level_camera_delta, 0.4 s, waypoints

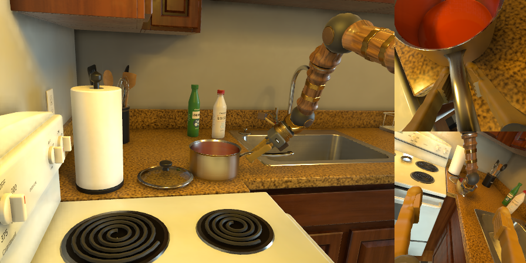R 739 115 863, -100 7 -1, -2 -14 99, 100. L 196 335 973, -70 71 12, 16 0 99, 15. Camera 407, 1 26 97, 100 -4 0

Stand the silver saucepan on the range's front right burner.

R500500500500500500500 L500500501500500500486
